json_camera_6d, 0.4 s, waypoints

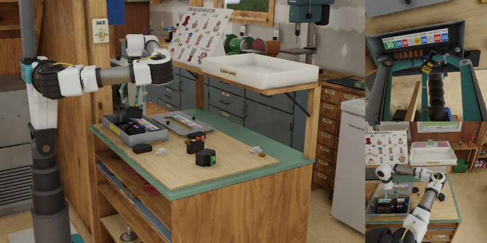R -221 -73 2006, -3 93 37, -16 36 -92, 35, tips 0 -16 196, 27 10 199, -25 9 199. Base. Camera 1558, -1 -95 -30
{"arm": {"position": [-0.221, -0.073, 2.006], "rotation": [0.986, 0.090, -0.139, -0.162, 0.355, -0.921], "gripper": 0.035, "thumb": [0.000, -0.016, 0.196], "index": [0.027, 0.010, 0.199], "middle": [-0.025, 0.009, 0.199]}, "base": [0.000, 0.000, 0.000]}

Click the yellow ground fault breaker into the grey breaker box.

{"arm": {"position": [-0.251, -0.070, 2.044], "rotation": [0.885, -0.141, 0.444, 0.463, 0.362, -0.809], "gripper": 0.020, "thumb": [0.000, -0.016, 0.196], "index": [0.012, 0.007, 0.195], "middle": [-0.010, 0.006, 0.195]}, "base": [0.000, 0.000, 0.000]}
